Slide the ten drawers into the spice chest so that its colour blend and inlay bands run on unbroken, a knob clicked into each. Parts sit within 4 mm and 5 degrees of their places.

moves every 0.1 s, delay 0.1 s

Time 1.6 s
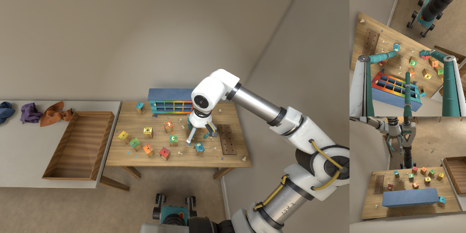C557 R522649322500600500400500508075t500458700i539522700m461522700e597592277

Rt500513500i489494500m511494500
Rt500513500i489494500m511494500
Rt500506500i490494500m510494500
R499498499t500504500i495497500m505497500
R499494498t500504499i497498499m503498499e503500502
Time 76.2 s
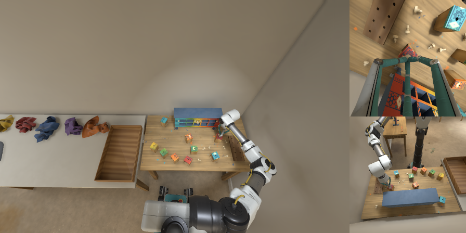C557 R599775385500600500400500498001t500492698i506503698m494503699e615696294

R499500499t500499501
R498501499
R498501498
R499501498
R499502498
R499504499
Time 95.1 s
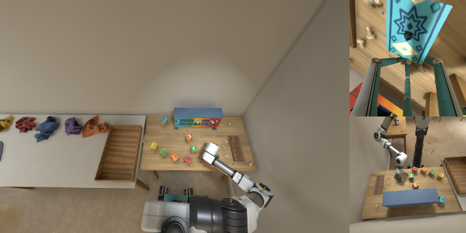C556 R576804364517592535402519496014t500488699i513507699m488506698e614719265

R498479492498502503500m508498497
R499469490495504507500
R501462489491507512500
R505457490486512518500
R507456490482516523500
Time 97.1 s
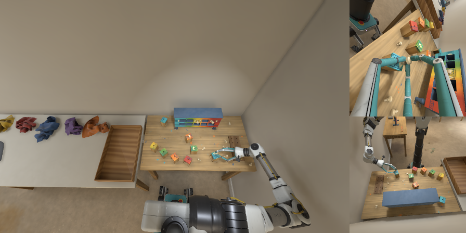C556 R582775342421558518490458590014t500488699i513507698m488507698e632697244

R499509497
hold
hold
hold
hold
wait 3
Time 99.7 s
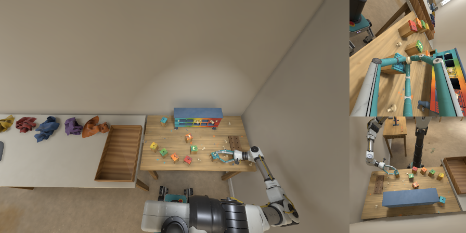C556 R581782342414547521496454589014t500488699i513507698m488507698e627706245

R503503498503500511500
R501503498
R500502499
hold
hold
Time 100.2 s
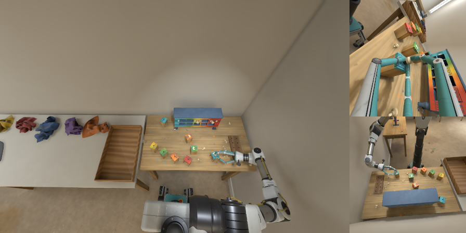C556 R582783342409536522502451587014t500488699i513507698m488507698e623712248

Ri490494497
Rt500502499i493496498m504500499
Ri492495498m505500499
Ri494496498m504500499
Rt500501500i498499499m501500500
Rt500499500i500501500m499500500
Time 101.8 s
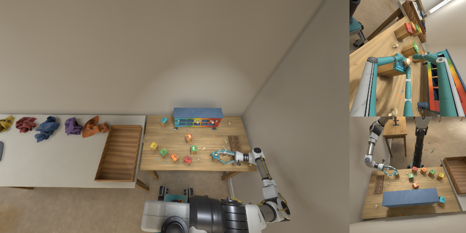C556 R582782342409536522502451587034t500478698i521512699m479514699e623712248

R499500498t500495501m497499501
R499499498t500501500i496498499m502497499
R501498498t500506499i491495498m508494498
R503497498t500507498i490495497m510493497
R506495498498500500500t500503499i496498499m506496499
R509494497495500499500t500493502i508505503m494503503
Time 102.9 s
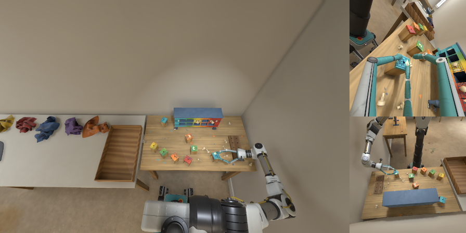C556 R586779341413549509498477597036t500476700i521512700m479512700e627706251

R492486506461503477500
R491487505465506474500
R491488503470509471500
R490489502476513469500
R490490501482517468500
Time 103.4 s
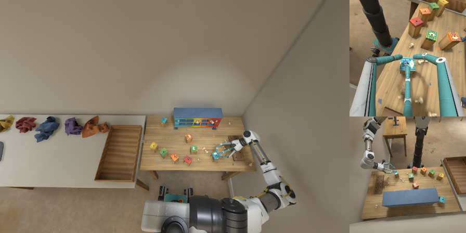C556 R585776341435574482507530595036t500476700i521512700m479512700e628699264

R489491500488522467500
R489493498493526467500
R488495497498531467500
R488496496502533468500
R488497496506533471500
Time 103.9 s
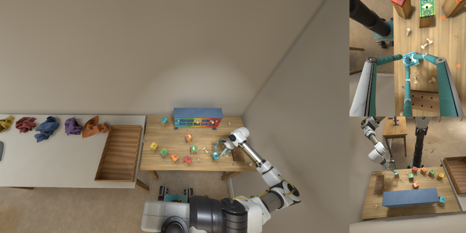C556 R584775341472595486555528579036t500476700i521512700m479512700e631695264

R489498497507530476500
R492498498506523483500
R494499499505516489500
R497499499503509494500
hold
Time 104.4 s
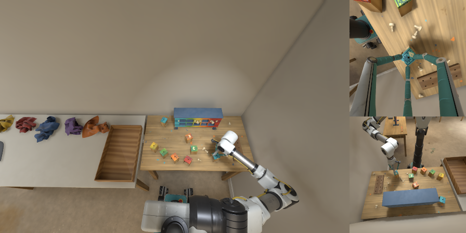C556 R582775341498600500584502555036t500476700i521512700m479512700e630697263

R499499499500501499500
hold
hold
hold
hold
R497500500502495499500t500503499i497498499m504498499
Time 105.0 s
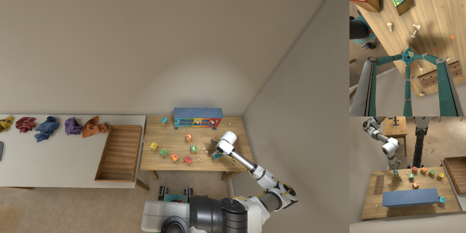C556 R582775341500600500585500553036t500476700i521512700m479512700e629698263

R495502501504489498500t500507498i491495497m509495497
R490507503507478496500t500502500i498499500m502498500
R485511505510467494500t500498501i503501501m497502501
R480515507513455490500
R477518508515447486500
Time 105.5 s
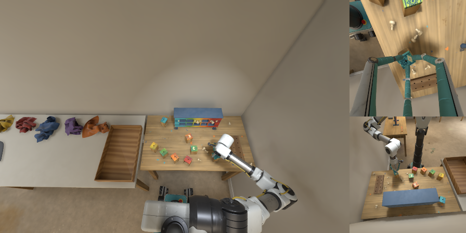C556 R579778344504600509566491575030t500478699i518511699m482511699e629699263

R476521509514445483500
R477523509513448481500m499500500e495509499
R482523510511456482500
R486521509508466485500
R491517507505479490500
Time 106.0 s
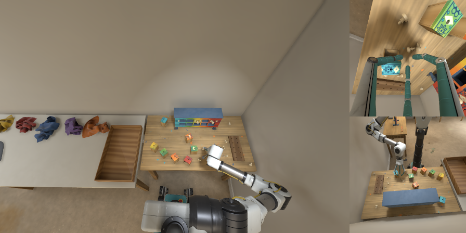C556 R571787350512593534493467594032t500477699i520511699m480512699e626704263

R496512505503489494500
R498507502
hold
hold
hold
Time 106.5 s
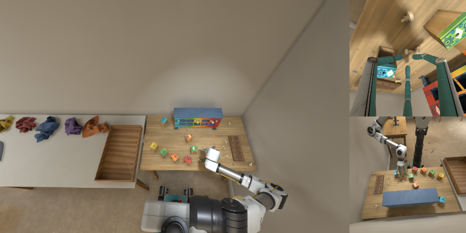C556 R570792352513591539478465591032t500477699i520511699m480512699e624707263

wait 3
R498503500
R497509501
R495518503500501500500
R495525504
R496527506500501501500
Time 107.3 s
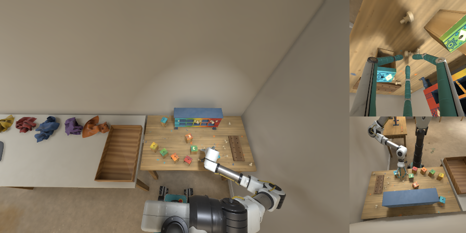C556 R569796353514591538478465591032t500477699i520511699m480512699e623708264

R499525506
R500518505
R500512503
R500506502
hold
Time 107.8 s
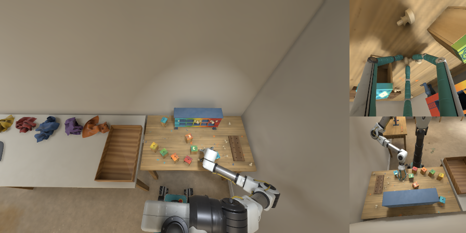C556 R569805355513591538479465591032t500478699i520511699m480512699e620713265

R499501500
Rt500498501
Rt500497501
hold
Rt500503501i496498500m505497500
Rt500509501i491495500m509495500
Rt500510500i490495500m510494500
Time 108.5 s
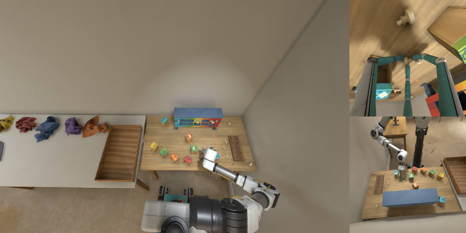C556 R570805356513592538479465591029t500480699i519510699m481511699e620713265

Rt500500499i499499499m502499499
Rt500501498i495497497m507495496
Rt500504498i492496496m510494495
Rt500505498m508495497
hold
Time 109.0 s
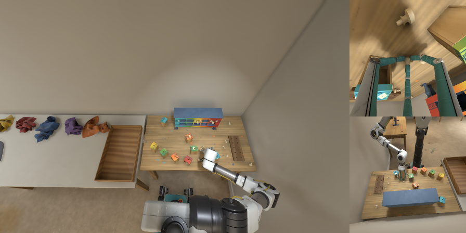C556 R569805356513591538479465591019t500485698i514507699m486508699e619713265

hold
Rt500504499
hold
Rm508496497
hold
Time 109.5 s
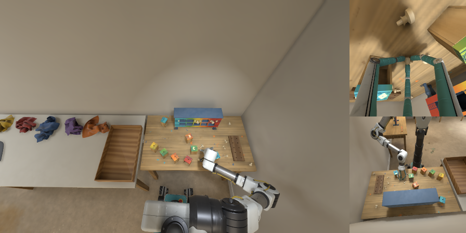C556 R569805355513591538479465591018t500485698i514508699m486508699e619713265

R498498498
R498497496
R498494494500502500500
R499490495500504500500
R502483504500509500500
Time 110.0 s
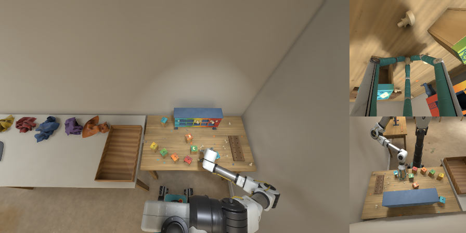C556 R569804354513592538480465592018t500485698i514508699m486508698e620713264

R506477515499515500500
R512480531499523500500e487505525
R517489543499528500500e478510533
R519504545500529499500e472514534
R516515540500525499500m508497498
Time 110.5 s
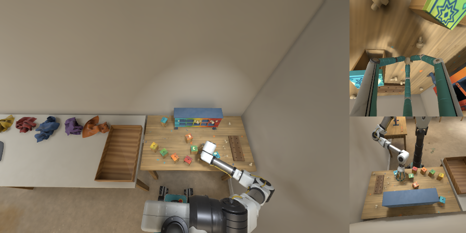C556 R575798365523592532507466594018t500485698i514508699m486508698e616715271

R511518528501518499500
R507515518501512499500
R504509508t500501500i495498498m505499499
R501505503
hold
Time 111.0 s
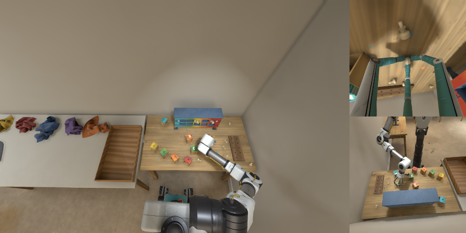C556 R580805374531592526528465590019t500485698i514508699m486508699e606721280

hold
Rm506498498
hold
hold
Rt500501500i497499499m503499499
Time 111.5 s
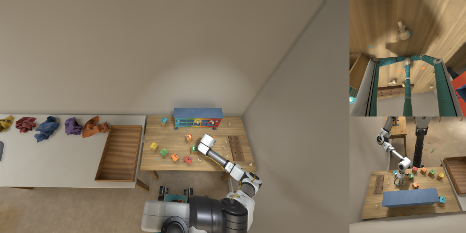C556 R580805374531591526527465590019t500485698i514508699m486508699e605721280

Rt500501500i499500500m501500500
Rt500499500i501501500m499500500
Rt500498500i502501500m499501500
Rt500497500i502501500m498501500
Rt500496500i503501500m497501500
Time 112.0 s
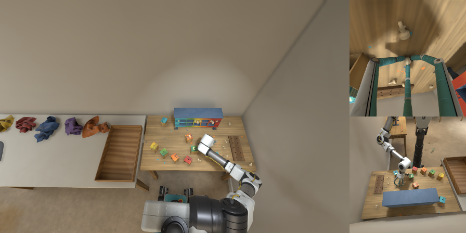C556 R580805374531591526527465590022t500484698i516509699m485509699e605721280

Rt500494500i503502500m497502500
hold
Rt500495501
Rt500495501
R499498499
R498495498
R498491497499499501500t500496502
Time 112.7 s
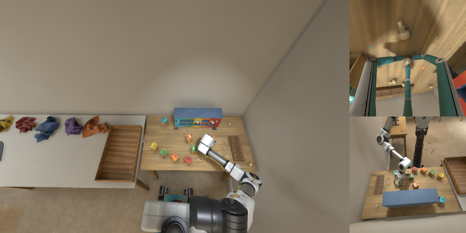C556 R580805374531591526527465590030t500479698i519511699m481511699e605721280

R498484497497497503500
R502478499493493506500t500501500i501501500m499500500
R507473502488488510500
R510473505485483513500t500501500m498500501
R513475507484481515500i501501500
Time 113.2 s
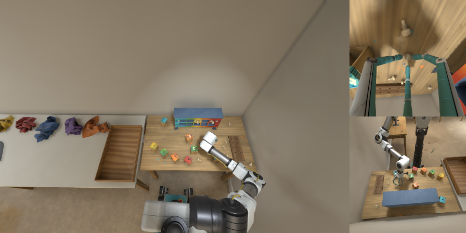C556 R580799374523595521523473594033t500476699i520511699m481511699e609717281

R512480507486483515500
R509485506490487512500
R504490503494492508500
hold
hold
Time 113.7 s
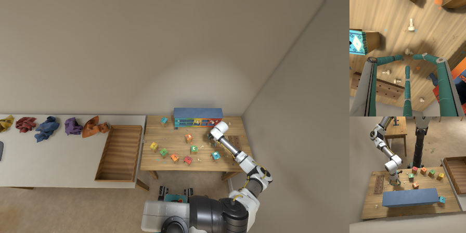C557 R583792375501600506504494600035t500476699i521512699m479512700e614708285

R500499499
hold
hold
hold
hold
R497503498500499500500m502500499
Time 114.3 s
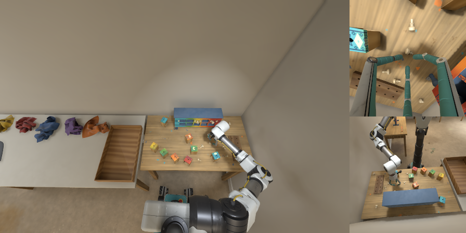C556 R583792376500600506503494600035t500476699i521512699m479512700e614707286

R495508498t500505499i495497499m507496498
R492517497500498500500t500502500i499499501m502499500
R491524497500497500500t500502500i498499500m502499500
R491527497t500499501i501500501m498501501
R494525499
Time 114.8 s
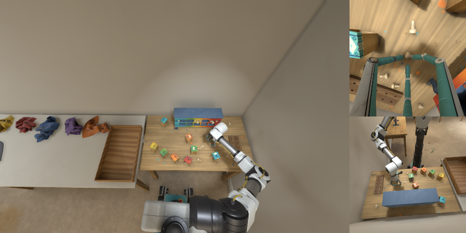C556 R581798375500600505500495600028t500479699i518511699m483510699e612709286

R497519499
R498513499
hold
hold
hold
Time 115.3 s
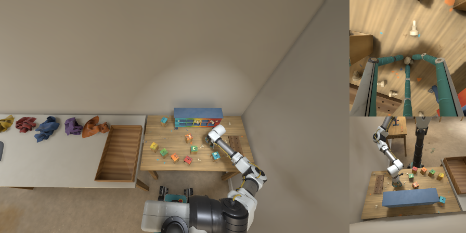C557 R580805375500600505500495600030t500479700i519511700m482510700e609713286

hold
Rt500507500i495497500m505497500
Rt500512500i490494500m510494500
Rt500504499i495498499m505498499
Rt500506497i491495496m509495496
Rt500508496i490494495m509494495
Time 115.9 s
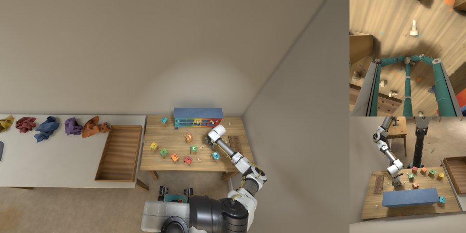C556 R580805375500600505500495600017t500485700i513508700m488508699e609713286

Rt500509497i492494497m508494497
Ri493494498
Rm507494498
hold
hold
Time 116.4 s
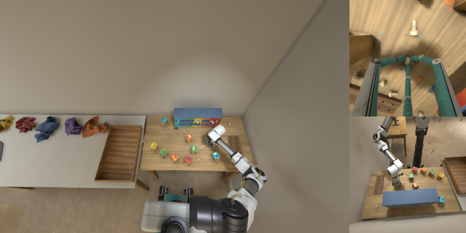C556 R580805375500600505500495600014t500486699i511507699m489507699e609713286

R499496499
R499492499t500508498i494493497m506493497
R499483497500502501500e509492499
R500475495500505503500
R502464489500513508500
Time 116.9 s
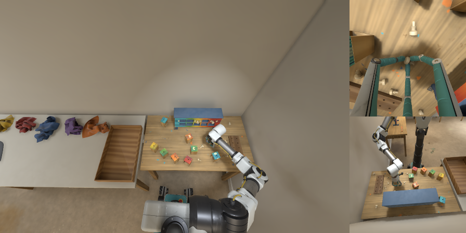C557 R580802374499600506501494600014t500485699i511506699m489506699e610712286

R505456482500523514500
R507449475499534521500
R509448469496542527500
R510452465492547531500
R510458464488549534500e535466447
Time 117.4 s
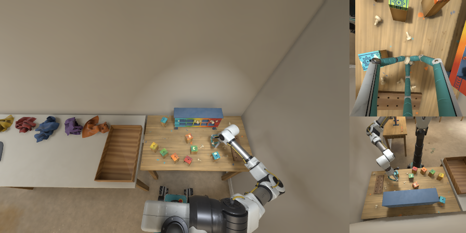C556 R581783366476597509543502590014t500485699i511506699m489506699e623704273

R509468464483549535500i495494497m505493497e530465451
R509477464478547536500
R509489464474544537500
R509497466472541537500
R507506469472535534500
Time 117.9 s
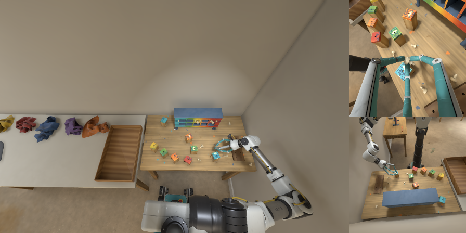C556 R583771351438577515576555535014t500485699i511506698m489506698e635690253

R506512473474528529500i496494498m505493498
R503516480480519522500
R501517486486511515500
R499513492493505508500
R499509496
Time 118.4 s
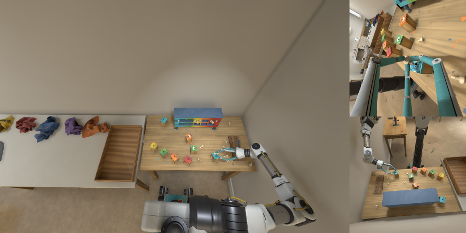C556 R584776342419556519555583489014t500485699i511506698m489505699e635691247

hold
R498502499
R499500500500500499500t500509497i497494499
R499499499
R499498499
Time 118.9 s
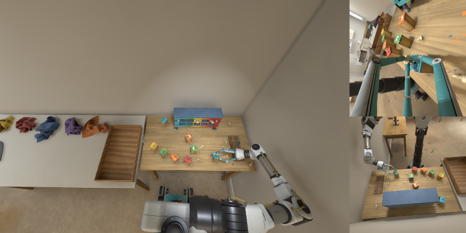C556 R584778342419555519554583487014t500485699i512506699m489505699e634694247

hold
hold
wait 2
R499500499501500502500
R498502499502500504500
R498504499502500507500
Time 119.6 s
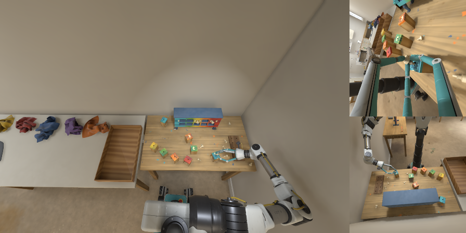C556 R584778342418554519553584488014t500485699i512506699m489505699e634694247

R498505499502500508500
R497505499502499507500
R497504499
R496503500
R496502500
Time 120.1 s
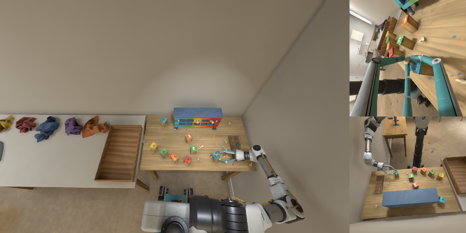C556 R583780342414546520545589490014t500485699i512506699m489505699e630700249

R495502500
R496501499
R497501499500500501500
R499501499501500504500
R501501499502500506500
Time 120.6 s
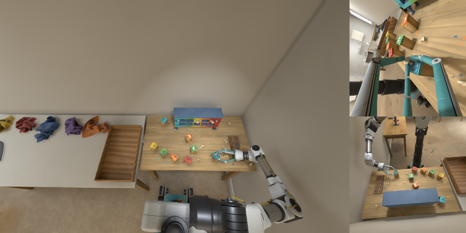C556 R582781342413545519544589491014t500485699i512506699m489505699e630701249

R502502499502500508500
R502502498502500509500
R502502498502500510500
R501503498502500509500
R500503499
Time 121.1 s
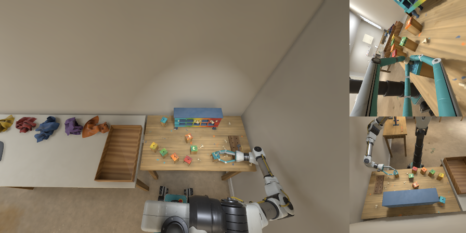C556 R583782342408533521533594493014t500485699i512506699m489505699e626707252

R500502499
hold
hold
Rm504494498
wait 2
Rt500505498i498497499m502497499
Rt500501500i500500501m501500500
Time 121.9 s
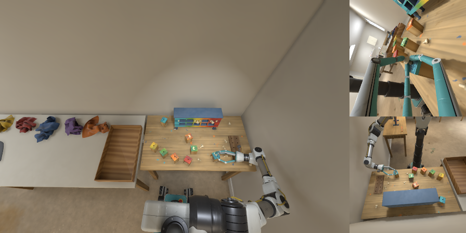C556 R583783342407530521529595494014t500484700i512505699m489504699e624710254

Rt500499500i501501500m499501500
Rt500499500i502501500m498501500
Rt500499500m498501500
Rt500498500i503501500m497501500
Rt500493499i507505500m493505500
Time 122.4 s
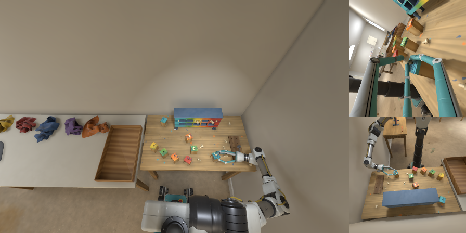C556 R583783342407530521530595494019t500481700i514506699m487506699e624710254

hold
Rt500497500i505505501m494505501
Ri503505501m496505502
Ri503506501m496506502
Rt500501500i503506501m496506501
R498499498i503506501m496507501
R498498498i503507501
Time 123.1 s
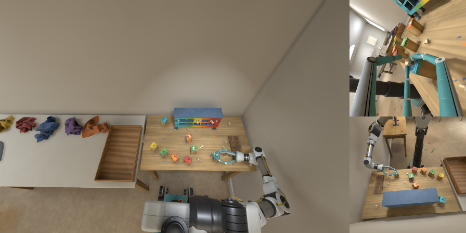C556 R583782342407530521529595494033t500476699i520509699m480509699e624710254

R500498498m497507501
R502498498i502506501m497507501
R504497498500500499500
R507496497501500498500i501505501
R509492496502499494500m499505501
